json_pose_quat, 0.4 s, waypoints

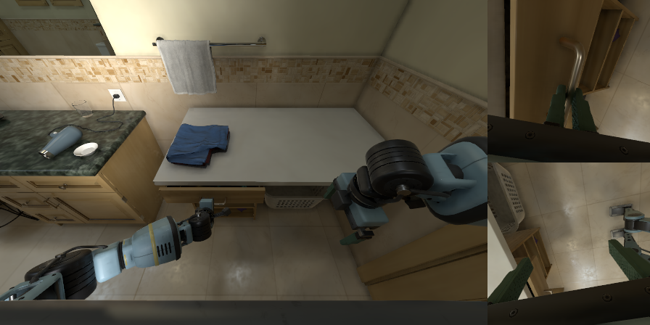R 369 -242 955, 10 0 -100, -100 -2 -10, 110. L 559 147 690, 77 1 -64, -64 1 -77, 11. Base. Head 0 46. Camera 174 0 1355, 70 0 -71, 0 -100 0
{"right": {"position": [0.369, -0.242, 0.955], "rotation": [0.034, -0.712, 0.700, -0.034], "gripper": 0.110}, "left": {"position": [0.559, 0.147, 0.690], "rotation": [0.307, -0.640, 0.639, -0.296], "gripper": 0.011}, "base": [0.000, 0.000, 0.000], "head": [0.001, 0.798]}

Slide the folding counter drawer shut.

{"right": {"position": [0.371, -0.242, 0.954], "rotation": [0.033, -0.712, 0.700, -0.033]}, "left": {"position": [0.572, 0.148, 0.688], "rotation": [0.308, -0.642, 0.636, -0.297], "gripper": 0.000}}
